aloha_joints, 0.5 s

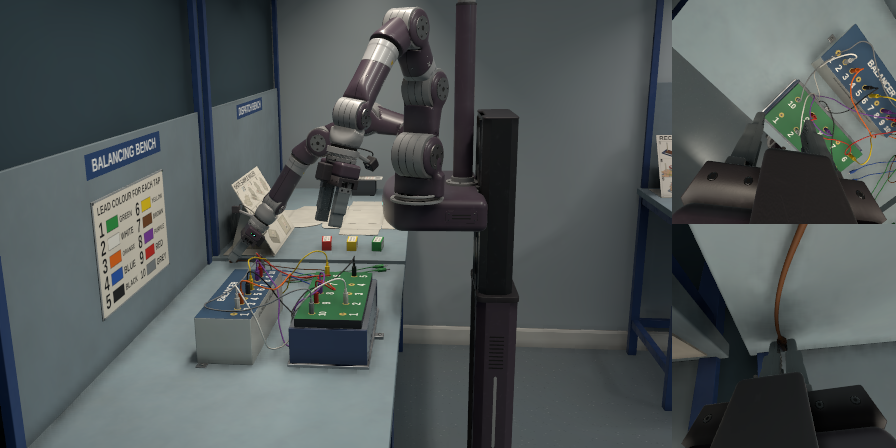R joints 16 73 30 43 95 20 61, 658 -281 31, 61 17 -77, -26 97 1, 10. L joints 58 -12 31 117 13 30 -33, 247 444 339, 21 14 -97, 58 -82 1, 50. Torso joints 863. Base. Camera 59 1917 696, 11 -96 -24, -99 -11 -2
[1.021, -0.209, 0.549, 2.050, 0.223, 0.527, -0.584, 0.53, 0.277, 1.283, 0.522, 0.751, 1.654, 0.340, 1.059, 0.11, 0.863, 0.000, 0.000, 0.000]

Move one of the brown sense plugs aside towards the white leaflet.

[1.020, -0.208, 0.549, 2.050, 0.222, 0.527, -0.582, 0.53, 0.270, 1.323, 0.533, 0.696, 1.696, 0.327, 1.043, 0.24, 0.863, 0.000, 0.000, 0.000]
